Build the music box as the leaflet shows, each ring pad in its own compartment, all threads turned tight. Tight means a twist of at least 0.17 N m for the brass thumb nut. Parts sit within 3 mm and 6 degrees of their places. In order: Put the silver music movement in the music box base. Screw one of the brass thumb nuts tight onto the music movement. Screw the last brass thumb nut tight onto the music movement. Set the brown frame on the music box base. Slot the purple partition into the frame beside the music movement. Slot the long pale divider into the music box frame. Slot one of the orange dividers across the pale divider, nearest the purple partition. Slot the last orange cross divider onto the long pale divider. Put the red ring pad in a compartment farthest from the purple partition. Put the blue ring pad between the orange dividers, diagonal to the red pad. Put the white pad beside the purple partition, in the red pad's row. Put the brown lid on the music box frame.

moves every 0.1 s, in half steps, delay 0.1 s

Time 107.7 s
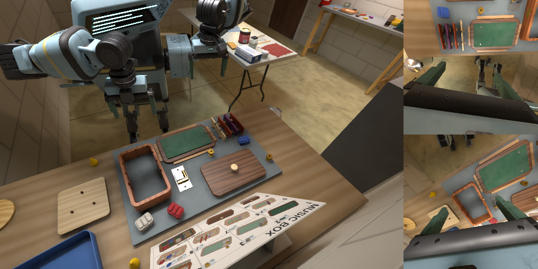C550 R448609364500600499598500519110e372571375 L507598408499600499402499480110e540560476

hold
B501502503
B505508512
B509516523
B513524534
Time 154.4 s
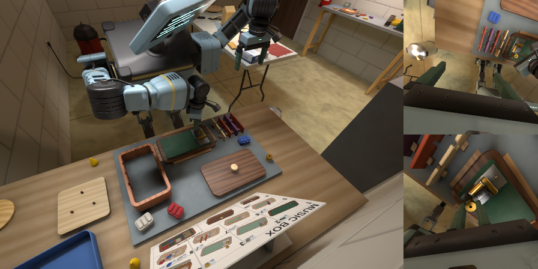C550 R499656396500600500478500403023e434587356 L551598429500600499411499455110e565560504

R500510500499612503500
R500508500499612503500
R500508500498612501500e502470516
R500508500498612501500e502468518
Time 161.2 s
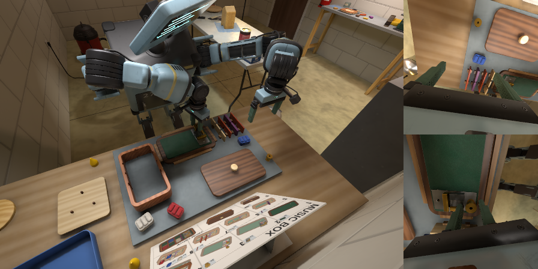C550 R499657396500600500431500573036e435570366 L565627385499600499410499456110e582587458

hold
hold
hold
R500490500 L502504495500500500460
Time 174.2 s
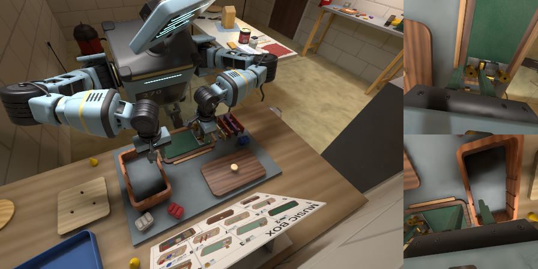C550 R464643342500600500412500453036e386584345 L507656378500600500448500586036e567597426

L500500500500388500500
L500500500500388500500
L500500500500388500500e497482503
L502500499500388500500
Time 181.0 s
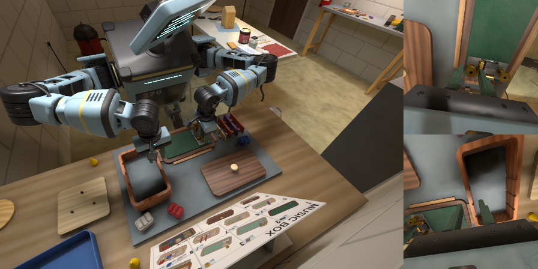C550 R464643342500600500412500453036e386585345 L508656378500600500440500580035e567596426

L500500500500388500500
L500500500500390500500e496484501
L500500500500388500500
L500500500500388500500e497482503
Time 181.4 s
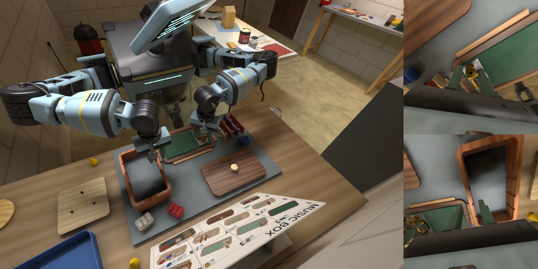C550 R464643342500600500412500453036e386584345 L507656378500600500402500520035e566594426

L500500500500388500500
L501500502499388498500
L500500500499388498500e494480502
L500500500500390500500
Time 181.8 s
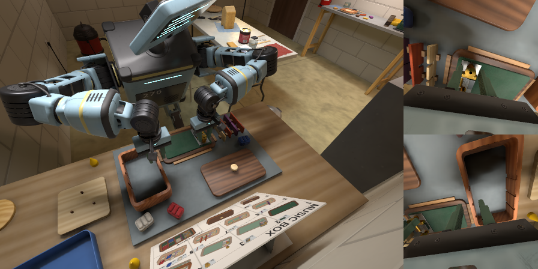C550 R464643342500600500412500453036e386584345 L508656378500600500420500440035e566591426

L500500500500388500500e495478504
L500500500498390501500
L500500500498390501500e493478505
L500500500500396500500
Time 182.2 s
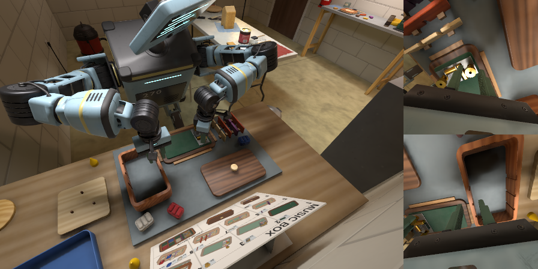C550 R464643342500600500412500453036e386584345 L507656377500600500489500401035e564586427

L500498500500436500500
L500500500500476500500
hold
hold
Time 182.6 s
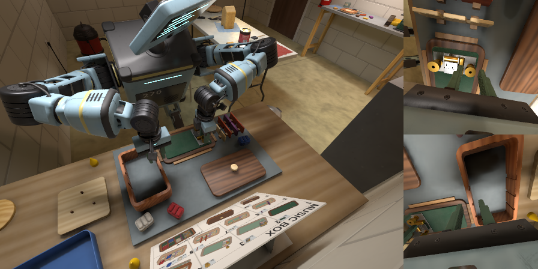C550 R464643342500600500412500453036e386584345 L507656377500600500539500408035e563584427

L500500500500504500464
L500498500500516500500
L500498500500554500500
L500500500500590500500e506514498
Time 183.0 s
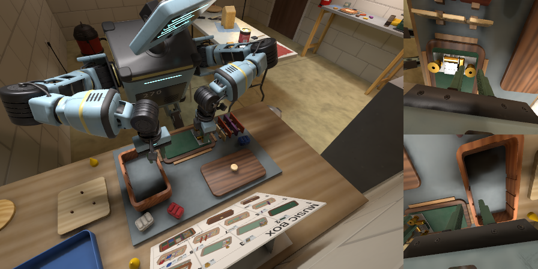C550 R464643342500600500412500453036e386584345 L507656378500600500534500406024e563584427

L500500500500606500500
L500500500500610500500
L500500500500612500500e506518498
L500500500500612500500
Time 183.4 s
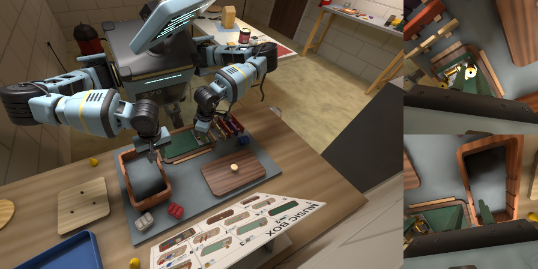C550 R464643342500600500412500453036e386584345 L507656378500600500453500412023e565589427

L500500500500612500500
L500500500502612499500e503516497
L500500500502610499500
L500500500500610500500e504514499
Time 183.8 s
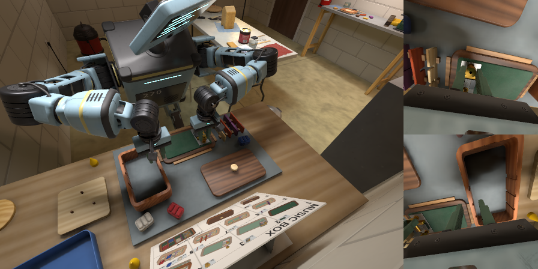C550 R464643342500600500412500453036e386584345 L507656378500600500406500466023e566592426

L500500500500612500500
L500500500502612499500e501510497
L500500500502612499500
L500500500500612500500
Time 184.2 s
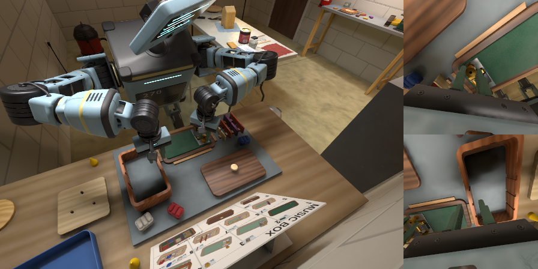C550 R464643342500600500412500453036e386584345 L507656378500600500416500555023e567596426

L500498500500612500500e501514497
L499498498500612500500
L499498498500610500500e502510499
L499498498500610500500
